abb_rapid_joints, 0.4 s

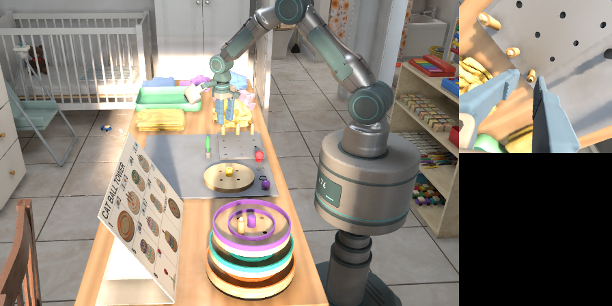R joints 54 42 94 0 44 16, 380 -480 84, 0 0 -100, 94 35 0, 30. Torso joints 170. Base. Camera 977 1077 823, -33 -82 -47, -93 37 1
MoveAbsJ [53.9,41.7,93.7,-0.3,44.4,15.9], vmax, fine, tool0;
g_MoveTo 30.5;
Set_torso [170.1];
Set_base [0.0,0.0,0.0];

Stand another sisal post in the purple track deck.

MoveAbsJ [53.8,44.3,93.7,-0.4,41.9,15.8], vmax, fine, tool0;
